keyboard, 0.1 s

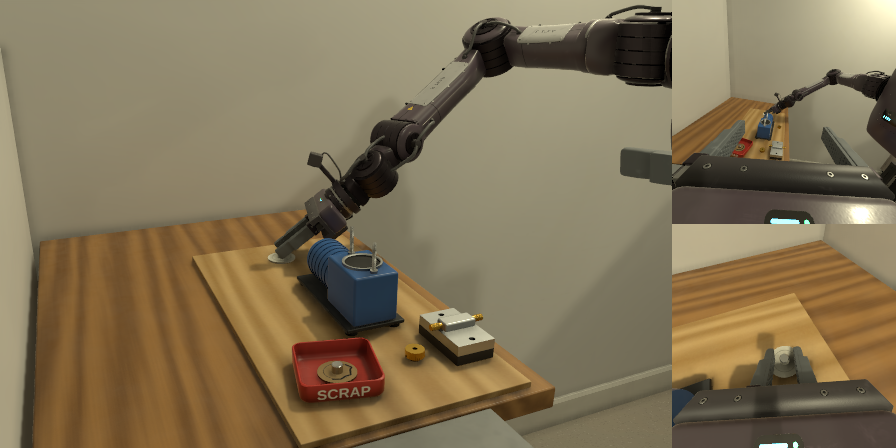R -90 403 1035, -77 63 -10, -13 0 99, 25. L 275 100 466, -41 10 91, 91 -7 41, 110. Base. Camera 434, 0 33 95, 100 -1 0

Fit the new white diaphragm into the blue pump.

R> x18
